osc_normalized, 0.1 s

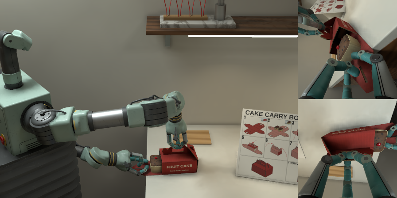R 590 -300 118, 14 -2 -99, -29 95 -6, 0, tips 0 -7 146, 6 0 145, -8 5 147. L 475 -221 33, 86 -41 -29, -50 -65 -57, 25, tips 0 19 141, -17 10 108, -19 -11 147. Base. Camera -366 -1282 1102, 55 68 -48, 78 -63 0

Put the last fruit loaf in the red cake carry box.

[0.000, 0.000, 0.000, 0.000, 0.000, 0.000, 0.83, 0.000, 0.000, 0.000, 0.000, 0.000, 0.000, 0.000, 0.000, 0.000, 0.003, 0.001, -0.004, 0.001, 0.002, 0.013, 0.65, 0.000, 0.000, 0.000, 0.000, 0.000, 0.000, 0.000, 0.000, 0.000, 0.000, 0.000, 0.000]
